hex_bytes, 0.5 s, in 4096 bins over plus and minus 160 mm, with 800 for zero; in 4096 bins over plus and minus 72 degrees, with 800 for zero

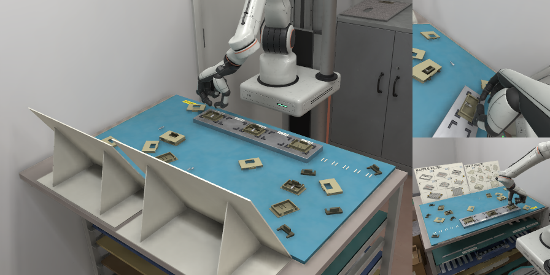R -31 845 1697, 0 100 -1, -75 1 67, 1, tips 24 50 155, 25 85 157, 9 60 103, -14 58 93, -31 57 83. Base. Camera 904, -4 50 87, 100 7 0

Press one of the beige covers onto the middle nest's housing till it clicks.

89781C7F67FF8007D5D867F274C8007E78BE8038018078108017EF80F8097F580D800800800
